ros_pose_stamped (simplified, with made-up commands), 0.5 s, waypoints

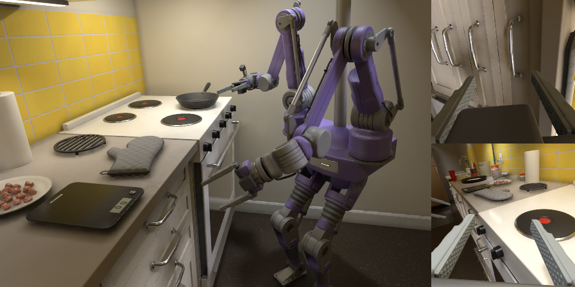R 210 -387 269, 95 30 -7, 28 -94 -21, 80. L 609 135 102, 59 -59 -55, 39 -39 84, 80. Camera 973 747 538, -49 -79 -36, -85 53 -4
right_pose: {position: {x: 0.2097, y: -0.3871, z: 0.2689}, orientation: {x: -0.731, y: -0.033, z: -0.659, w: 0.174}}
right_gripper: {position: 0.0800}
left_pose: {position: {x: 0.6085, y: 0.1351, z: 0.1017}, orientation: {x: 0.812, y: 0.338, z: 0.184, w: 0.438}}
left_gripper: {position: 0.0799}

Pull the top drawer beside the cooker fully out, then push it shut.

finished: true
